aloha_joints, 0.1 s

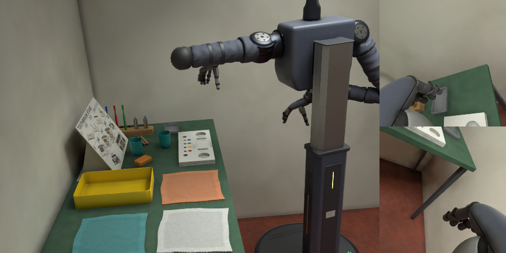R joints -21 29 -40 132 4 -60 4, 244 -60 85, 1 0 -100, 71 70 0, 96, tips 15 -12 123, 21 106 124, 4 106 125, -13 107 122, -28 104 102. L joints 115 90 -125 141 47 -68 70, 394 330 307, 1 0 -100, -98 -17 -1, 96, tips 15 12 123, 21 -106 124, 4 -106 125, -13 -107 122, -28 -104 102. Torso joints 839. Base. Camera -1486 964 906, 89 -24 -38, -29 -96 -7
[2.013, 1.578, -2.185, 2.469, 0.828, -1.195, 1.224, 1.00, 0.015, 0.012, 0.123, 0.021, -0.106, 0.124, 0.004, -0.106, 0.125, -0.013, -0.107, 0.122, -0.028, -0.104, 0.102, -0.367, 0.511, -0.700, 2.308, 0.072, -1.054, 0.077, 1.00, 0.015, -0.012, 0.123, 0.021, 0.106, 0.124, 0.004, 0.106, 0.125, -0.013, 0.107, 0.122, -0.028, 0.104, 0.102, 0.839, 0.000, 0.000, 0.000]

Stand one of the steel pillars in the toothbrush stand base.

[2.012, 1.579, -2.186, 2.464, 0.829, -1.190, 1.219, 1.00, 0.015, 0.012, 0.123, 0.021, -0.106, 0.124, 0.004, -0.106, 0.125, -0.013, -0.107, 0.122, -0.028, -0.104, 0.102, -0.362, 0.509, -0.700, 2.306, 0.075, -1.058, 0.076, 1.00, 0.015, -0.012, 0.123, 0.021, 0.106, 0.124, 0.004, 0.106, 0.125, -0.013, 0.107, 0.122, -0.028, 0.104, 0.102, 0.839, 0.033, 0.001, 0.041]
